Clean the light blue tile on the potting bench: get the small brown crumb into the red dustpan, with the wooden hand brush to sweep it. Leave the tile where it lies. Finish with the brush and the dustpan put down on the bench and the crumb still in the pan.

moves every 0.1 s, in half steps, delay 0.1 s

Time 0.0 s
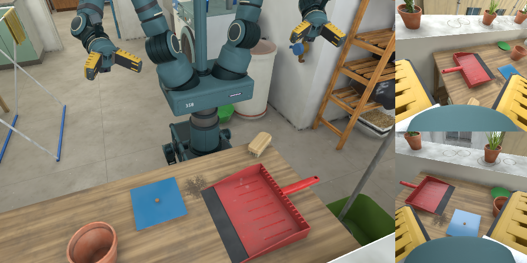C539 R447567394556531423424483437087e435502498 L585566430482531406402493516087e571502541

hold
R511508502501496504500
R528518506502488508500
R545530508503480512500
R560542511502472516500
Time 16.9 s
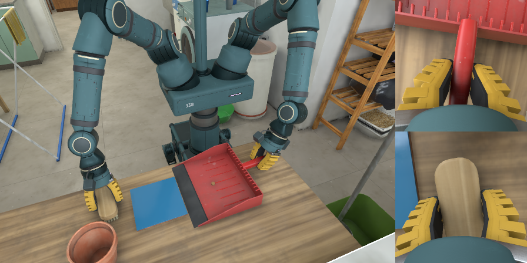C539 R427653358515593466409500459047e440538418 L546651392459590485466500594019e573539449

R500500500500500500530 L500504500500500500535
hold
hold
hold
hold
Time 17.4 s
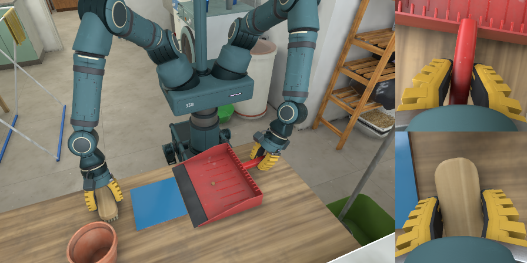C539 R427653358515593466409500459053e440538418 L546652392458590485466500594038e573540449

hold
hold
hold
R499490504 L504488501
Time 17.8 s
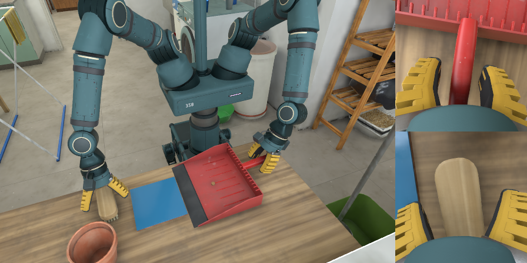C539 R427653358515593466409500459077e440538418 L546652392459590485466500594049e573540449

R496468511 L512468506
R494442520 L519444510
R492422527 L526424515
R496416536 L523416528
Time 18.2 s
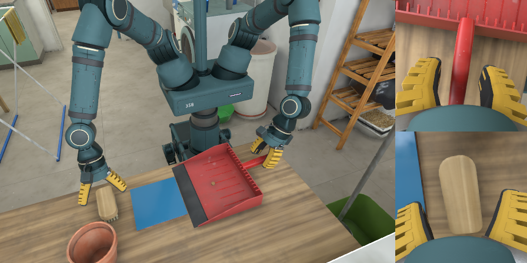C539 R426646360515593466409500459077e440533422 L549645393459590485466500594049e573534453

R504418546 L516418542
R509430547 L506430546
R509448539 L503450538
R505468523 L500470525
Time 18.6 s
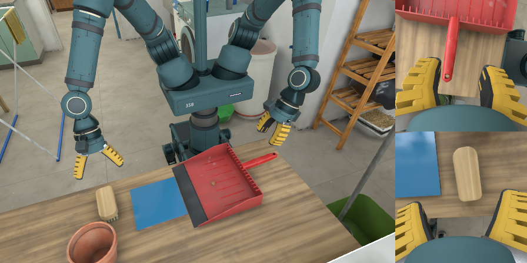C539 R427628369515593466409500459077e443519436 L553627401459590484466501594049e573521466

R502488510 L500488510
hold
hold
hold
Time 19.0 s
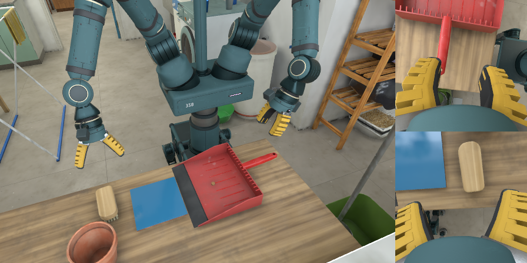C539 R427624373515593466409500459077e443515440 L553623404459590485466500594049e573518470

hold
hold
hold
hold
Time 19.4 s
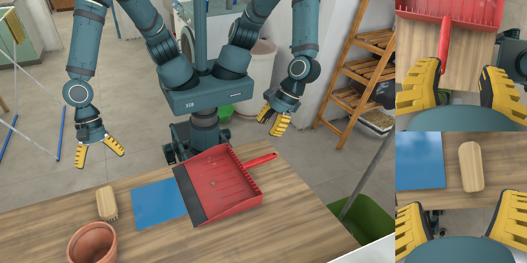C539 R427624373515593466409500459077e443515440 L553623404459590485466500594049e573518470

hold
hold
hold
hold
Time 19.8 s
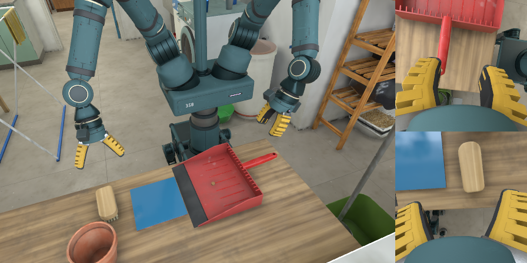C539 R427624373515593466409500459077e443515440 L553623404459590485466500594049e573518470

done
